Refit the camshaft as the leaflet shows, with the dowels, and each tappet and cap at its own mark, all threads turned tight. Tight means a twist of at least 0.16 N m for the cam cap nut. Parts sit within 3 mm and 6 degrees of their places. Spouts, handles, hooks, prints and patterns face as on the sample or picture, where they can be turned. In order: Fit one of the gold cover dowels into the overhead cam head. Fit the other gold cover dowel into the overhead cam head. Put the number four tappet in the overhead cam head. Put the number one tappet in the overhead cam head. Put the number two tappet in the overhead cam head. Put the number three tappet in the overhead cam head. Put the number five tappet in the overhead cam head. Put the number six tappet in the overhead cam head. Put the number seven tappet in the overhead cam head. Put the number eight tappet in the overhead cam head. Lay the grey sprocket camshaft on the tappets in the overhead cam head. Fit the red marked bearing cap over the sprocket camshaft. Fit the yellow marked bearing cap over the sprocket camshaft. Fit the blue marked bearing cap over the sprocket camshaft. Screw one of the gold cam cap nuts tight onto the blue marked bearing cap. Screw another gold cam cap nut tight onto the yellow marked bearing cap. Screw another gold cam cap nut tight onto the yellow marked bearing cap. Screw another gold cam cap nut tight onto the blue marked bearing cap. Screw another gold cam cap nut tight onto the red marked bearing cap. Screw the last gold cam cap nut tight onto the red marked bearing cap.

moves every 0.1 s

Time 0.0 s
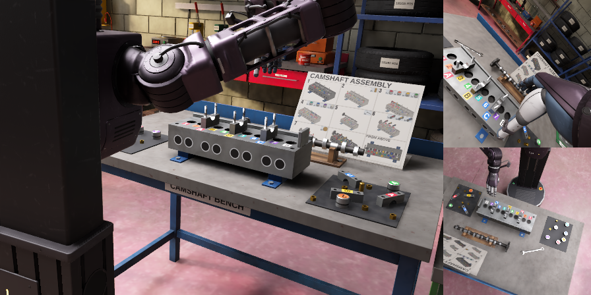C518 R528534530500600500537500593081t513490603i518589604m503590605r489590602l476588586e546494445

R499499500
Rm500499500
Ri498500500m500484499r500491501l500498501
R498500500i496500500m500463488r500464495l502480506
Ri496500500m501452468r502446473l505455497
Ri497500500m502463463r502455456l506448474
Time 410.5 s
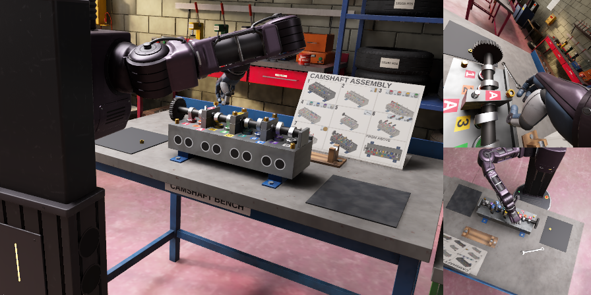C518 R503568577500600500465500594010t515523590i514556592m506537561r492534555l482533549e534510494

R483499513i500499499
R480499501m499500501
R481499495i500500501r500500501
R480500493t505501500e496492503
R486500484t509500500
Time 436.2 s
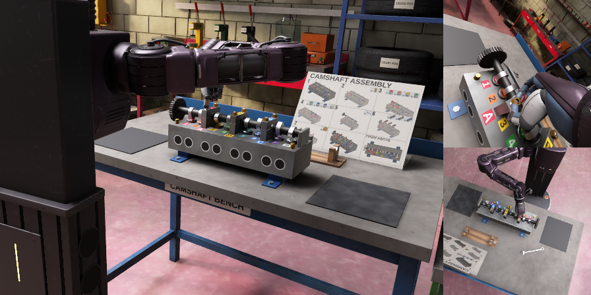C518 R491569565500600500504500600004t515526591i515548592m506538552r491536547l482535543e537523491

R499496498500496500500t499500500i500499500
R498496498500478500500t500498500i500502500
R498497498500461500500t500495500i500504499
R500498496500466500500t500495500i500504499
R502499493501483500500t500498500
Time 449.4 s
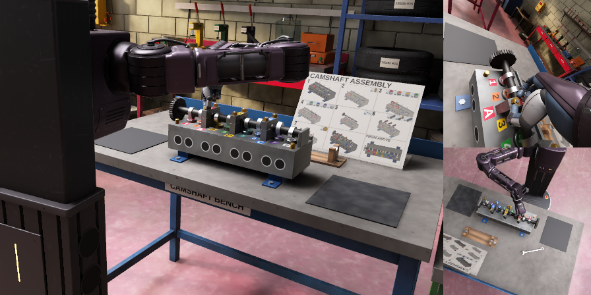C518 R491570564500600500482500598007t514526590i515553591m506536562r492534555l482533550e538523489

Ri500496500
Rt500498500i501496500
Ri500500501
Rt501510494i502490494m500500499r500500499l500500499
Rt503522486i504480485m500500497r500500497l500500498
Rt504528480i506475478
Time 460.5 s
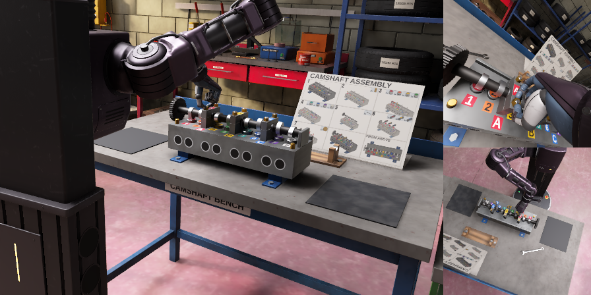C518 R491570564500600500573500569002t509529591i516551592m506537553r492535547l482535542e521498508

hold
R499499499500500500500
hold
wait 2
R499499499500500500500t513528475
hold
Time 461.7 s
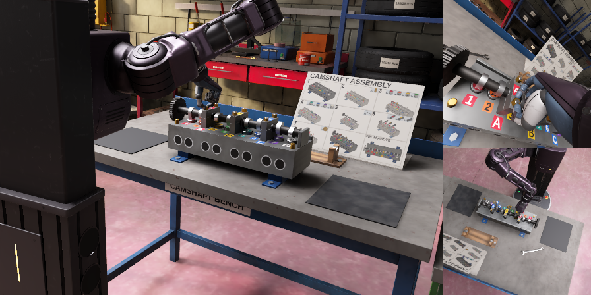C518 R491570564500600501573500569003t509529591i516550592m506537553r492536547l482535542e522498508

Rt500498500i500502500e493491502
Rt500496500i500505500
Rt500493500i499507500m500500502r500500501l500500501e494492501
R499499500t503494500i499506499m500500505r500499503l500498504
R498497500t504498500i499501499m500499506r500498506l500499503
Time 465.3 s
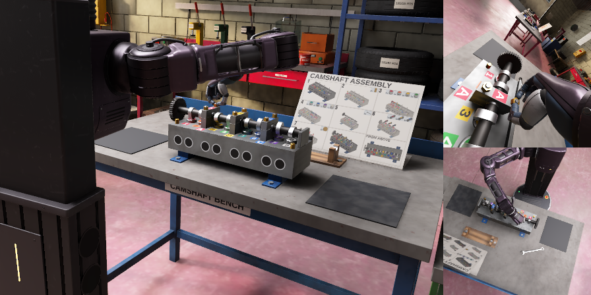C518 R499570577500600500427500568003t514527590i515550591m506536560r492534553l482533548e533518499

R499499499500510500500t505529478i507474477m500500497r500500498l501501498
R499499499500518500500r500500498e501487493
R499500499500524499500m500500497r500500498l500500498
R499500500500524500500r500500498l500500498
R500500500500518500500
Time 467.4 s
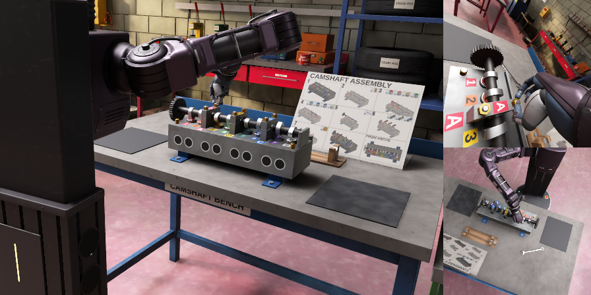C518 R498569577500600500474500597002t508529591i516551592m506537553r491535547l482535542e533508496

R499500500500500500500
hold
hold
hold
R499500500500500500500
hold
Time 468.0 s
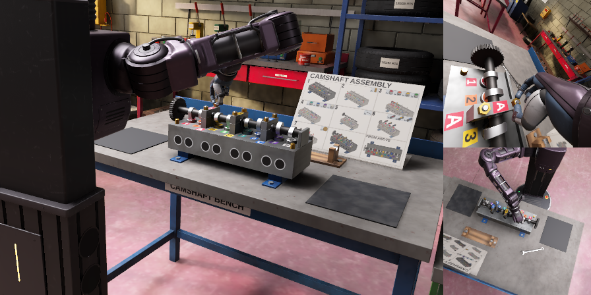C518 R498569577500600500473500596002t509529591i516551592m506537553r491536547l482535542e533508496

hold
hold
R500500500500502500500t511522484i504478484
R501500500500503500500t504507497i501493497
Rt500499500i500501500
Rt500496500i499504500
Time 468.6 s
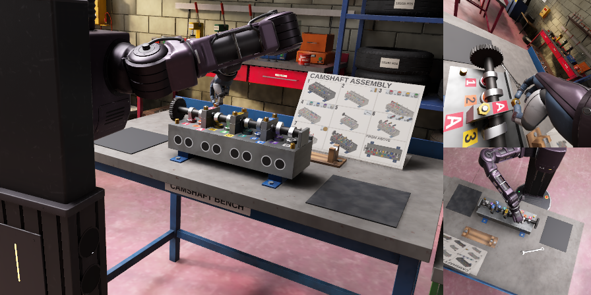C518 R498569577499600500474500597003t509528591i516550592m506537553r491536547l482535542e533508496

Rt500493500i499506500
Rt501482500i497519499m500499504r500499504l500499501
R498498500t502478505i498526508m500499506r500499503l500498504
R498495500500499499500t502478511i498529512m500499506r500498506l501497504
R499491500500492499500t502478511m499500505r500499504l501499505
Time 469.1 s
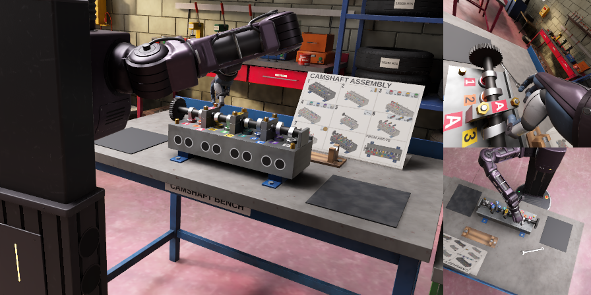C518 R499569577500600500475500597039t511506596i513579601m506536558r491535551l482533545e533508496

R499486500500486500500t502484507m499500504r500500503
R498480499i500503500r500500502
R497473497500499500500t501496500r500500502l500500502
R494464492500507500500e497479490
R490457486500512500500
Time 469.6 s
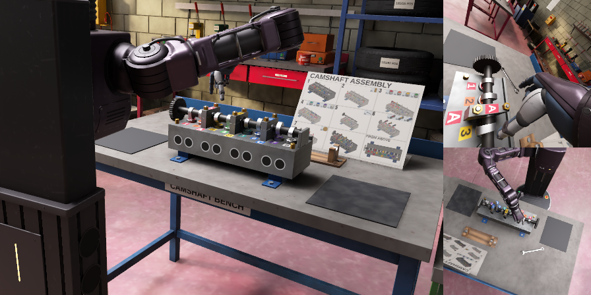C518 R498560576500600500465500594060t513490603i513589604m505536562r492534555l482533549e533505494

R486452479500515500500
R484452474500516500500
R485458474500514500500
R486466478500511500500e493477483
R489476484499507500500e494483488
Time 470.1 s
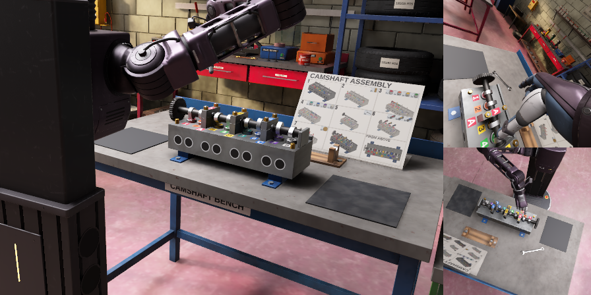C518 R492537565500600501490499599061t513489603i513589604m505536562r492534555l482533550e530492484

R491483489499504500500
R495491494
hold
hold
hold
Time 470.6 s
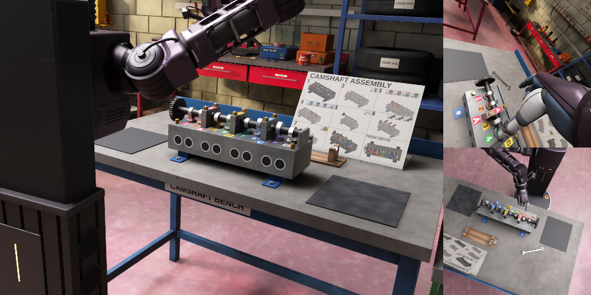C518 R490532562499600500493500600061t513489603i513589604m505536562r492534555l482533550e529489482

hold
hold
hold
hold
hold
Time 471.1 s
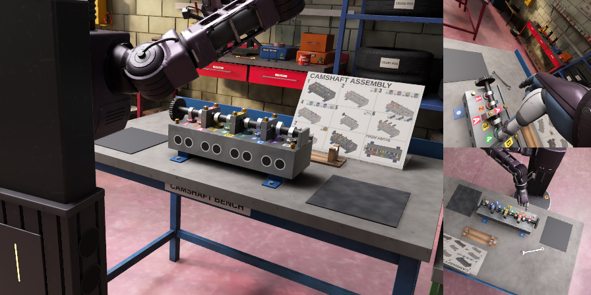C518 R490533562499600500493500600061t513489603i513589604m505536562r492534555l482533550e529489482

hold
hold
hold
hold
hold
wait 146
done
